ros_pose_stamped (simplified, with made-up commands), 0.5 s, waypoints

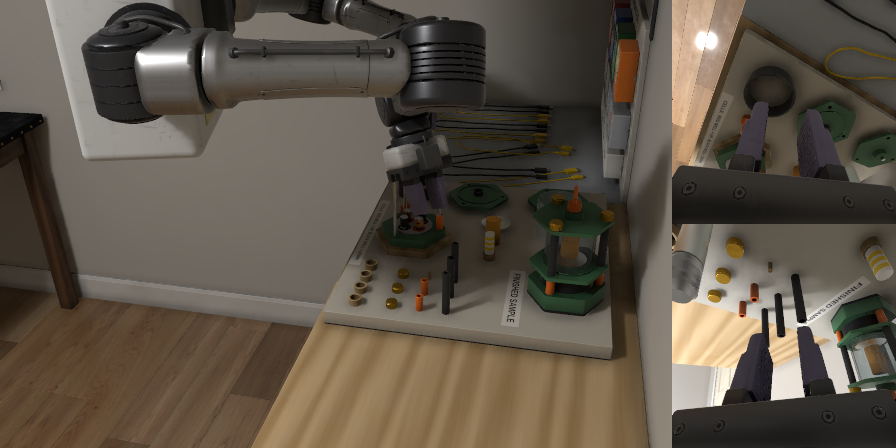R 416 -29 158, 23 -37 -90, 86 51 0, 26. L 425 320 164, 0 0 -100, 100 10 0, 30. Base. Camera 339 -1117 728, -6 87 -48, 100 4 -6
right_pose: {position: {x: 0.4163, y: -0.0291, z: 0.1583}, orientation: {x: 0.482, y: 0.847, z: -0.110, w: 0.196}}
right_gripper: {position: 0.0260}
left_pose: {position: {x: 0.4253, y: 0.3201, z: 0.1639}, orientation: {x: 0.672, y: 0.741, z: 0.000, w: 0.003}}
left_gripper: {position: 0.0297}
base: {forward: 0.0000, left: 0.0000, turn_left: 0.000}

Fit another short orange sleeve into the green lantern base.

right_pose: {position: {x: 0.3985, y: -0.0886, z: 0.0832}, orientation: {x: 0.245, y: 0.942, z: -0.057, w: 0.220}}
left_pose: {position: {x: 0.4251, y: 0.3201, z: 0.1637}, orientation: {x: 0.672, y: 0.741, z: 0.000, w: 0.002}}
base: {forward: 0.0000, left: -0.0001, turn_left: 0.000}
